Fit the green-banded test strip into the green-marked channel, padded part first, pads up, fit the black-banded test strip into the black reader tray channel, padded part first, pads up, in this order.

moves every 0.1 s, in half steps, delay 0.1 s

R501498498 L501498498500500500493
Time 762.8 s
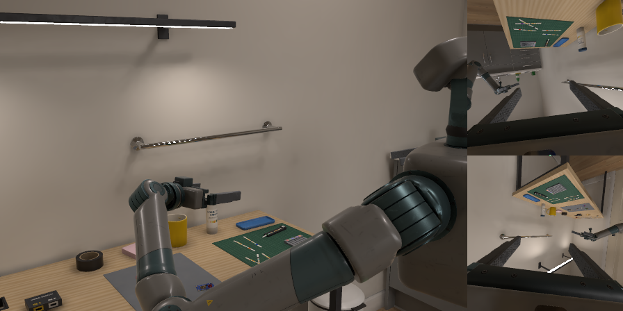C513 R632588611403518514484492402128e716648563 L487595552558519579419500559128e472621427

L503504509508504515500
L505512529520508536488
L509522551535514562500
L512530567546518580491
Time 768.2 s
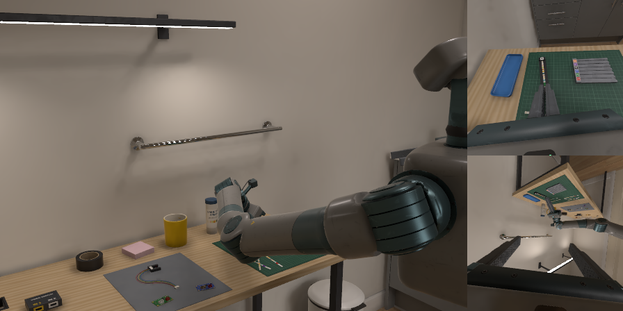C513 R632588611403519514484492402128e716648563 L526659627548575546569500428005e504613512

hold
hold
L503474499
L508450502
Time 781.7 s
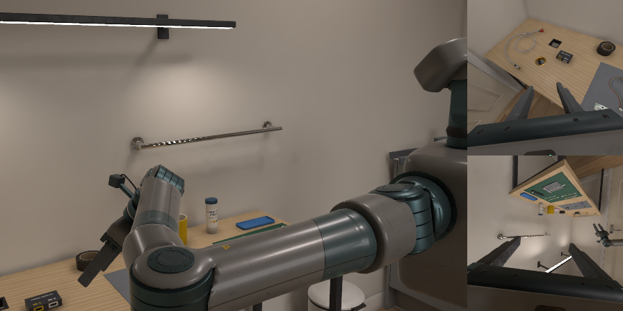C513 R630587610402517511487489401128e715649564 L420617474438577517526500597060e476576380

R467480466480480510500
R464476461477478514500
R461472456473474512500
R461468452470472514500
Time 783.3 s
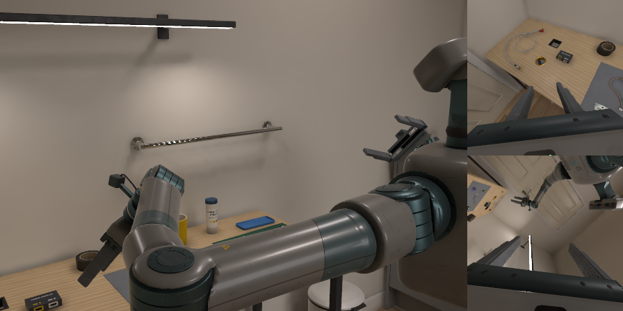C513 R607560578425469441553418476128e703642584 L420617475438577517526500597060e476575380

R476438490419440478500
R472440504416438473500e475478538
R464446516414436466500e479474539
R454454525412434461500e479472539
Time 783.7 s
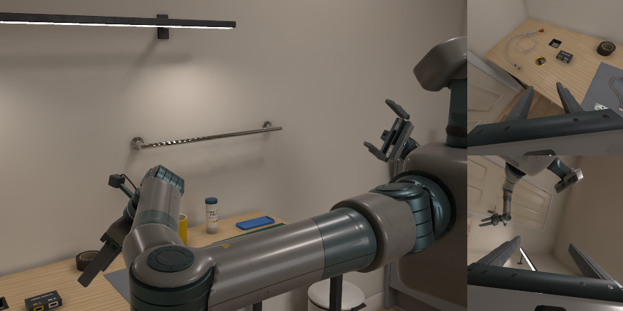C513 R603551577440451437544414525128e700640589 L420617474438577517526500597060e476575380

R442464536409434456500e480472538
R430474549406436453500e478474535
R412484564401436448500e474474536
R391496579396438444500e468476536
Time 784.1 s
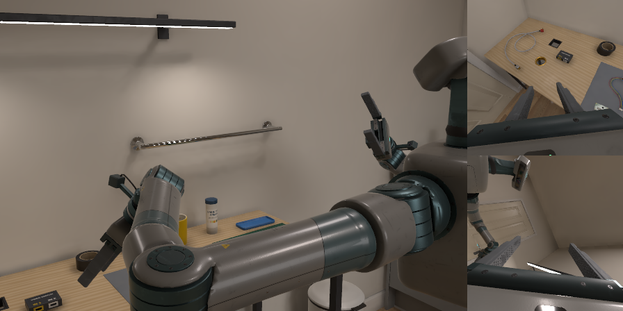C513 R593544583449431448500439580128e695635596 L420617474438577517526500597060e476575380

R367512596389442439500e457480537
R349528605387450439500e447488534
R339542602394460439500
R340552588405468442500
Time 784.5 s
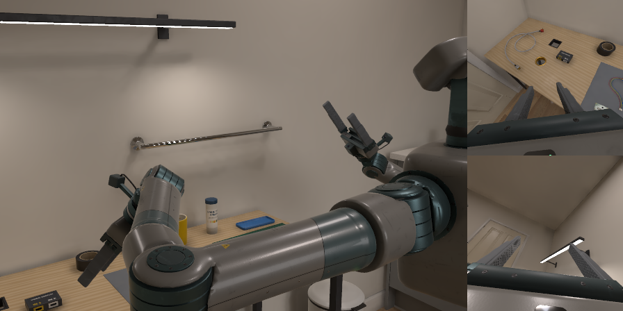C513 R572546599438425475461501592128e687633602 L420617474438577517526500597060e476575380

R345556570417476444500
R353558552429480446500
R360558531437482446500
R367558508446482447500e404504518
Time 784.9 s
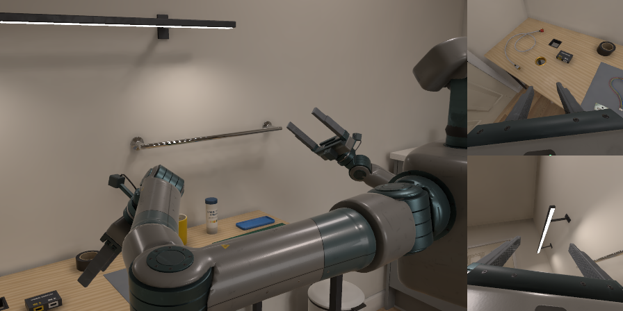C513 R549554609422438494456549575128e677634604 L420617474438577517526500597060e476575380

R374560487452480447500e400500517
R378560467459478445500e396494517
R381564445464474442500e390486517
R382570423467468439500e385478518
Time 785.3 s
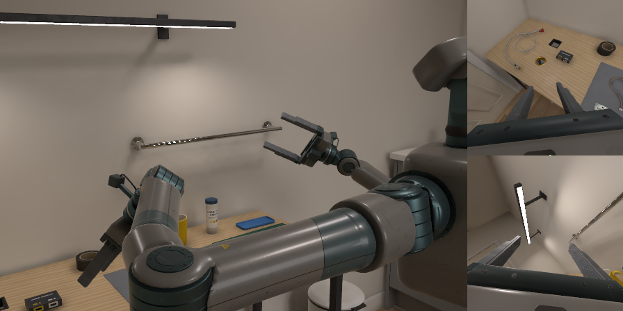C513 R528564609407462499467579552128e662635607 L420617474438577517526500597060e476575380

R386578397468464435500e380462521
R392588379469462431500e379450522
R405594369474464429500e383434526
R421598374479468428500e389422526
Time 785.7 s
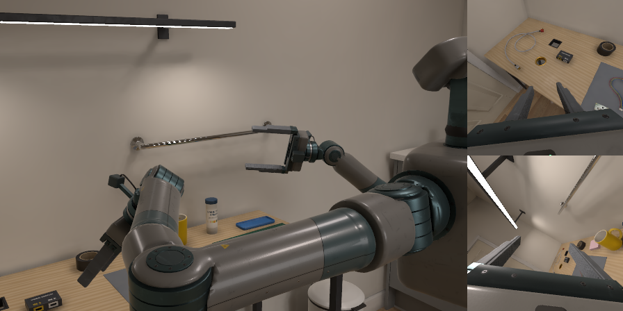C513 R508576595401494485490595531128e643630610 L420617474438577517526500597060e476575380

R438600384485474428500e400412525 L504496501
R455600397489478429500e409408521
R469600412493484431500e415406517
R485598430497490432500e420406512
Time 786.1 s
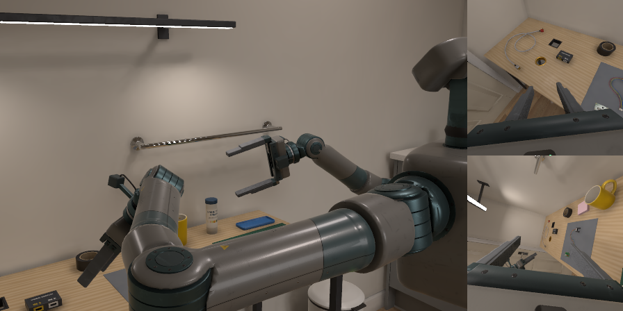C513 R496593575410530468524595521128e626618614 L420617474438577517526500597060e476575380

R496594446502496434500e424408507
R508588463506500435500e433406506
R516580476509502438500e438404503
R525572489511506440500e445404501
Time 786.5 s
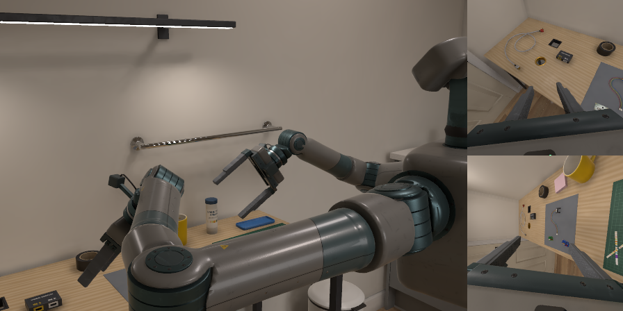C513 R494609565428560465556580522128e615604615 L420617475438577517526500597060e476575380

R531564501512510443500e449412496
R538556514515514446500e454414494
R541546523516516450500e457420490
R543536530519516454500e461418490
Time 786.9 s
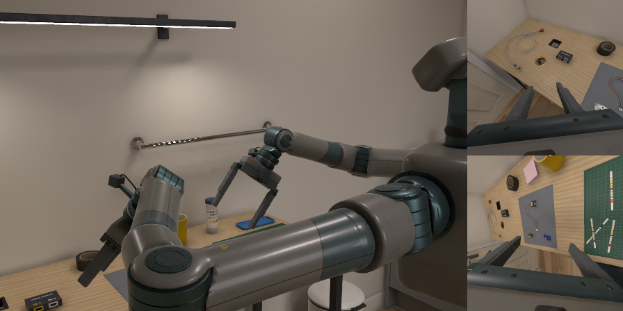C513 R497620564450582472579557523128e607589615 L420617475438577517526500597060e476575380

R543528537518518457500e468422490
R544520541519518460500e468424488
R543514543518520464500e475434488
R540506544519520468500e475438486 Le497500503
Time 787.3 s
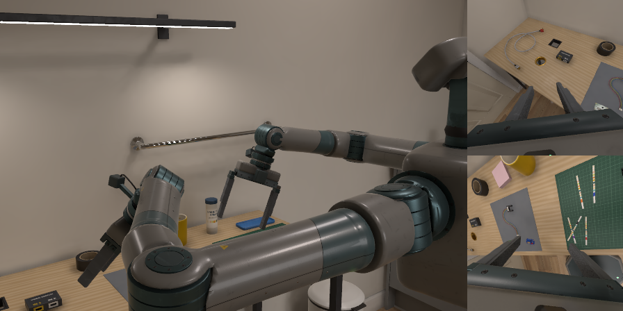C513 R505626570472595486593531518128e600574614 L420617475438577517526500597060e476575380

R541502542517518472500e481442488
R537498541519518474500e478448484 Le497506503
R536492539516516478500e481452486
R532490538515516480500e485460487
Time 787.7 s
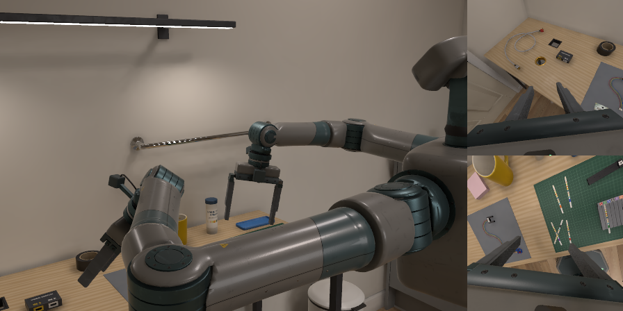C513 R510627577485599496598515511128e599566612 L420617475438577517526500597060e476575380

R530490532514514483500e485462487
R524490529511512485500e487468488
R520490523510510488500e490476491
R517490518507508492500e490480491
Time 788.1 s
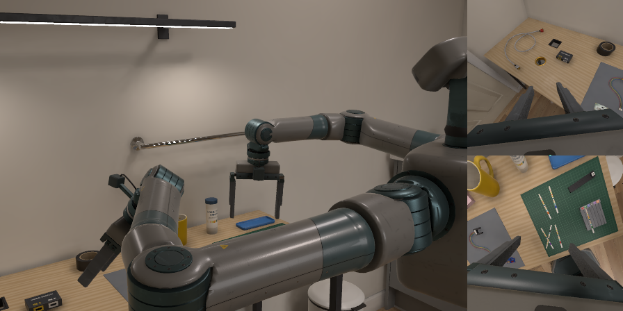C513 R514626582495600504600504504128e597560611 L420617475438577517526500597060e476575380

R513494512506506494500
R510496507
hold
hold
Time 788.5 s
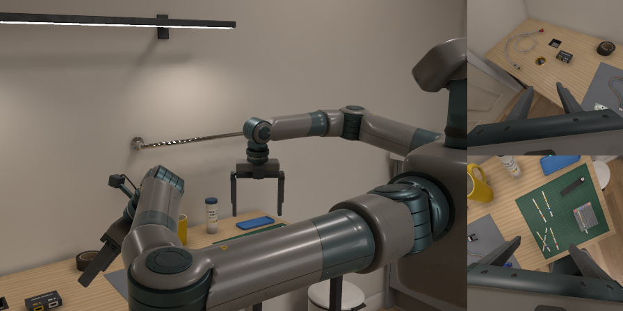C513 R516625585500600508600500500128e596557610 L420617475438577517526500597060e476576380

R504498501
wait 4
R504496499
R506496500
hold
hold
